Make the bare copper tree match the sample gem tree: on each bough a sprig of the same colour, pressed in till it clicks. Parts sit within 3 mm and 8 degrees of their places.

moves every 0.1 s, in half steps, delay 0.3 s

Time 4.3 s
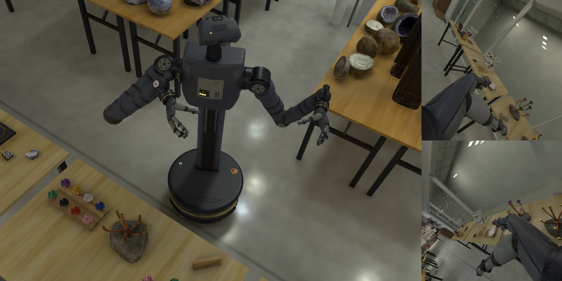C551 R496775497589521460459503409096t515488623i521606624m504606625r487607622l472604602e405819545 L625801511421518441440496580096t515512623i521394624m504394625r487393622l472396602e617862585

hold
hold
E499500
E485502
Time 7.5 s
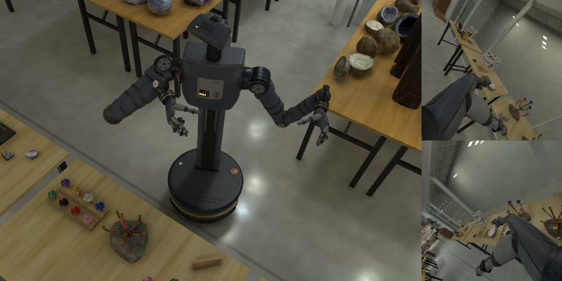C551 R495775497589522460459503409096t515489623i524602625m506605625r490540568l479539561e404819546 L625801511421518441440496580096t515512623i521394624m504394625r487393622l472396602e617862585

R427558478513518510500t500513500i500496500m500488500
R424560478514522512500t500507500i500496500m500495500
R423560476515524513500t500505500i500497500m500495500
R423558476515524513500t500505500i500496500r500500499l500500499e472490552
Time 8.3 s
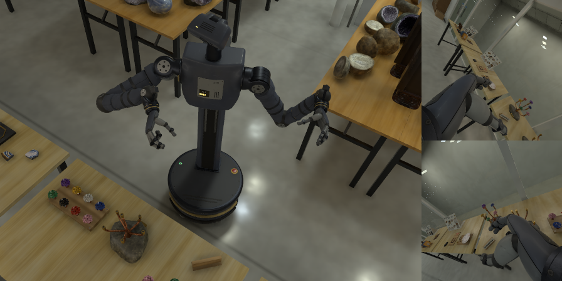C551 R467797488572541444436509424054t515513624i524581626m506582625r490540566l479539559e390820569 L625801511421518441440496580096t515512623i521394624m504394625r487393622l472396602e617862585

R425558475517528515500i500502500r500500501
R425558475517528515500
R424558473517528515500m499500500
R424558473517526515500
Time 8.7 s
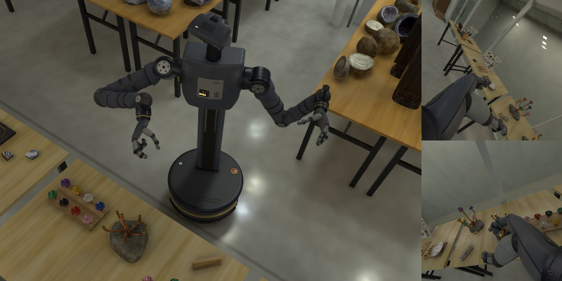C551 R452809483557554438423510437052t515514624i524580625m507581625r490540566l479539560e388819573 L625801511421518441440496580096t515512623i521394624m504394625r487393622l472396602e617862585

R425558475517526515500l500500499
R425558475517524515500
R424558473515522513500e502502496
R424558473513522513500e502502496
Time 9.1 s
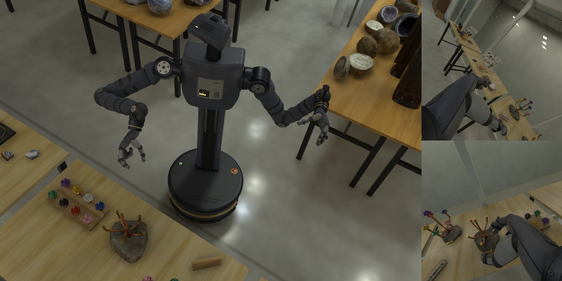C551 R435822478538567436411508455054t515512624i524581625m506581625r490540566l478539560e388820574 L625801511421518441440496580096t515512623i521394624m504394625r487393622l472396602e617862585

R422558474510520510500
R422560474509516508500
R421560473
R422560474
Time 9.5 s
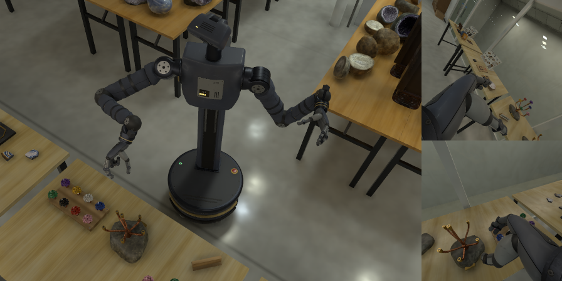C551 R416836471519577440404502473054t515512624i524581625m506581625r490540566l478539559e389821573 L625801511421518441440496580096t515512623i521394624m504394625r487393622l472396602e617862585

R419560477
R419562477
R420562476
R423564476e505508494
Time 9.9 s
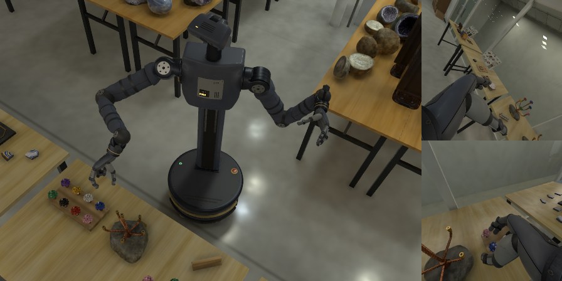C551 R399850466514580442402500478054t515512624i524581625m506581625r490540566l478539559e389823575 L625801511421518441440496580096t515512623i521394624m504394625r487393622l472396602e617862585

R428564475e507510489
R433562479498502501500e511514484
R448552485
R467540490
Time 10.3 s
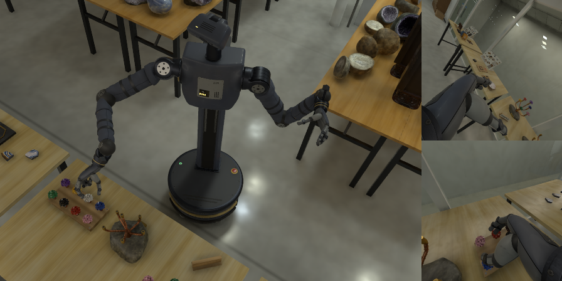C551 R384862462514580442402500478054t515512624i524581625m506581625r490540566l478539559e390825575 L625801511421518441440496580096t515512623i521394624m504394625r487393622l472396602e617862585

R484522495500500500500
hold
hold
hold
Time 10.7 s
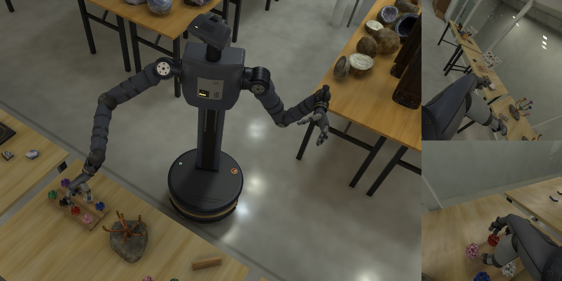C551 R372874458513580441402500479054t515512624i524581625m506581625r490540566l478539559e392828572 L625801511421518441440496580096t515512623i521394624m504394625r487393622l472396602e617862585

R483508498
R466520496
R462534494
R471544495t500503500i500496501m500496500
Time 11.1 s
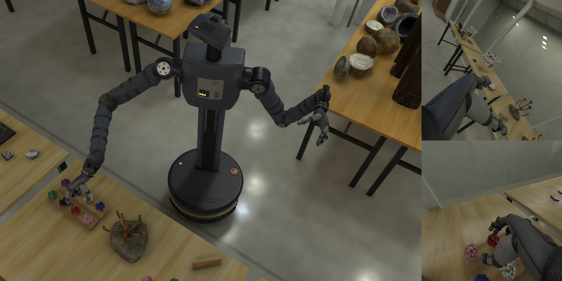C551 R370875458513580441402500479054t515512624i524581625m506581625r490540566l478539559e393828572 L625801511421518441440496580096t515512623i521394624m504394625r487393622l472396602e617862585

R485544497t500505500i500498501m500498500r500500499
R496534501t500503500i500497500m500497500
R501518502t500505500i500498500m500498500
Rt499500500i500499500m500499500
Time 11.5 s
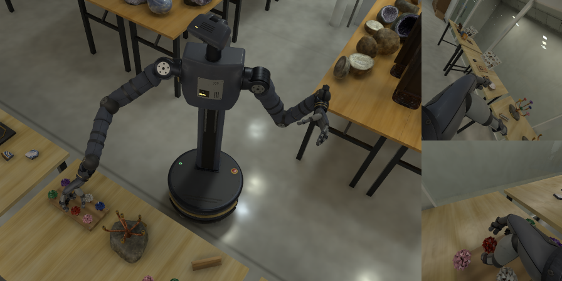C551 R364883457513580441402500478050t515514624i524579626m506579625r490540566l478539559e395831569 L625801511421518441440496580096t515512623i521394624m504394625r487393622l472396602e617862585

Rt500499500
R500500500t500503500i500496500m500496500
Rt500505500i500494500m500495500
Rt500505500m501495500
Rt500504500i500494500m501495500
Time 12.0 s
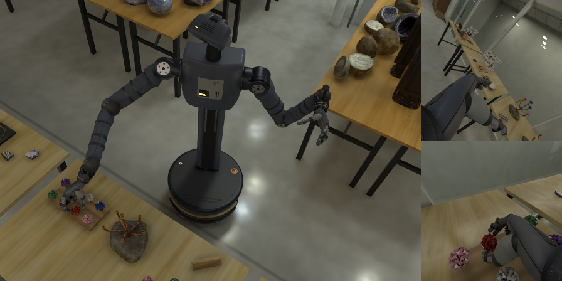C551 R364885457513580441402500478046t515516624i524577626m506577625r490540566l478539559e396832569 L625801511421518441440496580096t515512623i521394624m504394625r487393622l472396602e617862585

Rt500502500i500498500m500499500
R500500500t501508499i499496499m500497499r500500499l501500499
Rt501514497i499495498m499495498r500500497l501500497
Rt501516496i499493498m500493497
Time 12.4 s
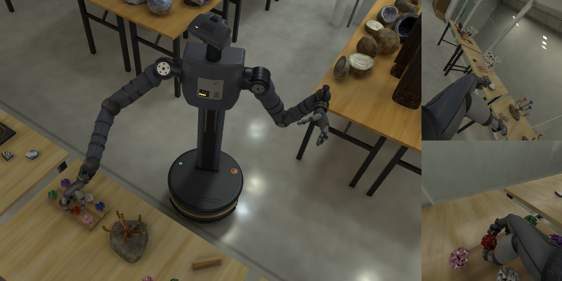C551 R364885457513580441402500479039t515519625i524572626m507573626r490540566l478539559e396832569 L625801511421518441440496580096t515512623i521394624m504394625r487393622l472396602e617862585

Rt501516497i499492499m500492498r500500497
Rr500500497l501501498
Rt501514497l501501498
Ri499492498r500500497l500500498
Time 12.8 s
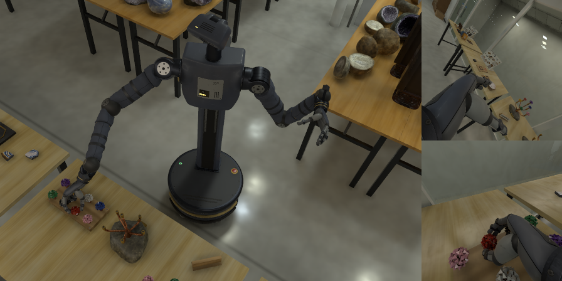C551 R364886457513580441402500479036t515521624i524572625m506573625r490540563l479539556e396832568 L625801511421518441440496580096t515512623i521394624m504394625r487393622l472396602e617862585

Rr500500497l500500498
R500498500
R500484500t501515497r500501498l500501498
R502468499
R509448493
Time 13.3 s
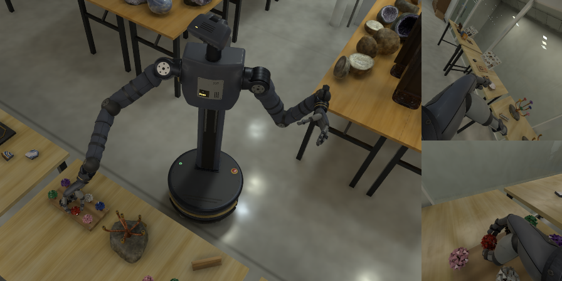C551 R364886457513580441402500479036t515521624i524571625m506573625r490540559l479540554e396832568 L625801511421518441440496580096t515512623i521394624m504394625r487393622l472396602e617862585

R521434484r499501499l500501499
R536426472500496500500e495476484
R549426462500494500500e500476474
R556430454500490500500r500501499
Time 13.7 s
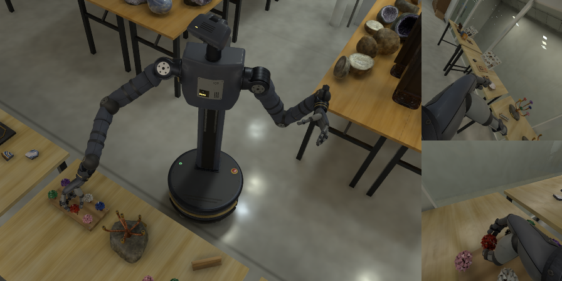C551 R366876455513580441402500479036t515521624i524571625m506573625r490541557l478541552e394829569 L625801511421518441440496580096t515512623i521394624m504394625r487393622l472396602e617862585

R559434452500488500500
R562436449500486500500
R562440449498484501500
R564442448498484501500
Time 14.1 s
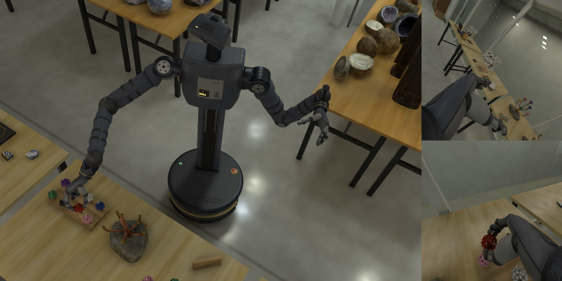C551 R378861446517580442404500472036t515521624i524571625m506573625r490542556l478542551e395825562 L625801511421518441440496580096t515512623i521394624m504394625r487393622l472396602e617862585

R565444450500484500500
R566446448500484500500
R568450447500484500500e530476447
R571452445498484501500e534474446
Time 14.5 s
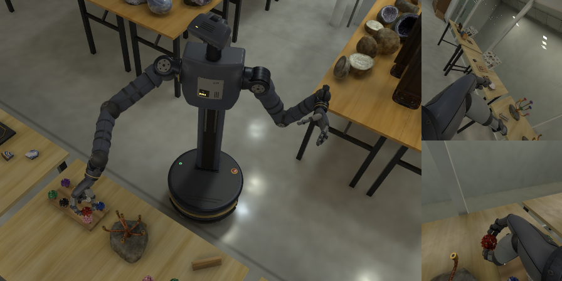C551 R390849436522580444407499463036t515521624i524571625m506573625r490542556l478542551e399823555 L625801511421518441440496580096t515512623i521394624m504394625r487393622l472396602e617862585

R571454445498484501500e540476447
R572462446500486500500e547478446
R568470450500490500500e548478450
R555482460e541482461
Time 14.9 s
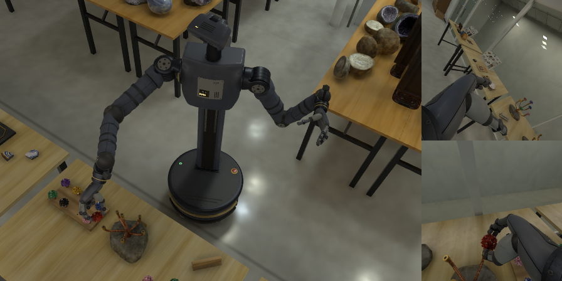C551 R407838423529580447413499451036t515521624i524571625m506573625r490542556l478542551e408817541 L625801511421518441440496580096t515512623i521394624m504394625r487393622l472396602e617862585

R539492472498498501500
R520498487
R505498496
hold
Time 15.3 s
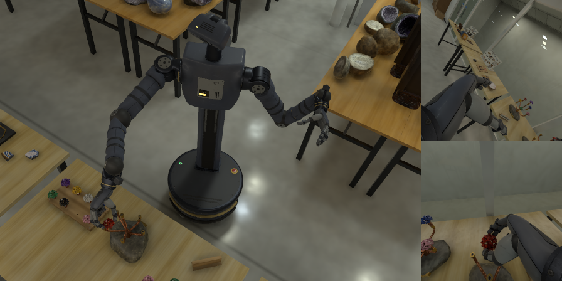C551 R418834415531580449416499446036t515521624i524571625m506573625r490542556l478542551e415814533 L625801511421518441440496580096t515512623i521394624m504394625r487393622l472396602e617862585

R500500500
R503500498
R515502491
R528502481
